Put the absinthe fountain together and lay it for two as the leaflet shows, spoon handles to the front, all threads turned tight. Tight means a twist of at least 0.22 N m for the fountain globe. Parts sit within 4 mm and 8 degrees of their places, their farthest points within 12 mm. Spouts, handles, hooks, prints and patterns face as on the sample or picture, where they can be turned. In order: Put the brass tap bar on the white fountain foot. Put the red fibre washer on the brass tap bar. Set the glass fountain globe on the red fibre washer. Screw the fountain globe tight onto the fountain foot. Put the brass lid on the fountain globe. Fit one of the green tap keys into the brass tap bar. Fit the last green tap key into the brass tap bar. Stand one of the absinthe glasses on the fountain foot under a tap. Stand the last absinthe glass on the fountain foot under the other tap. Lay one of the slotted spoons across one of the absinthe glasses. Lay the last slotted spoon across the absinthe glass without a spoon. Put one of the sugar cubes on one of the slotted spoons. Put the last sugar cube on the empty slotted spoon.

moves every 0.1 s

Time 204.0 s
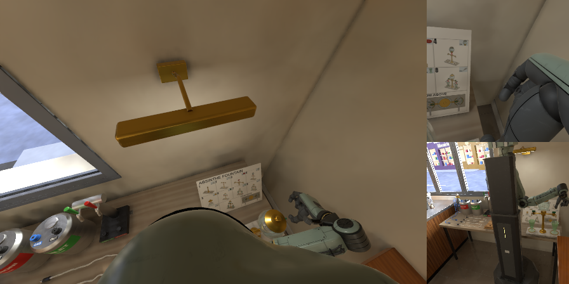C550 R592683301473596504528504596035t521518638i521593637m508552589r487549580e527663250 E482550

R483480520501487486500t501506490i502491493
R481483520502487487500t501507495i501491498
R479486520503487488500t501509497i501495500
R477489519504486489500t500509499i500495500
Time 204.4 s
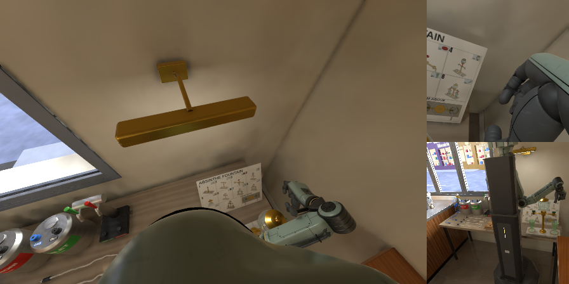C550 R585675310494600503509498600021t522527629i523582631m508552589r487549580e522664252 E482550

R474492518505486490500t500506500i501496500
R472494518505485491500t500501500
R468498516504484492500t500501500i500498500
R465501515504483494500t500502500
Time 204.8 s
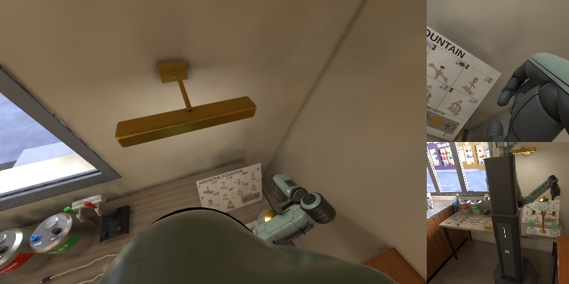C550 R573673318507599509485492599014t522532629i524578631m508552589r487549580e514666252 E482550

R462504513504482496500t500500499i500498500
R460507511504482497500t501503498i501495498m500500498r500500498
R458510509503482499500t500500501i500499500m500500501r500499500
R457513507502482500500t500501501i500502500m500500501r500500501
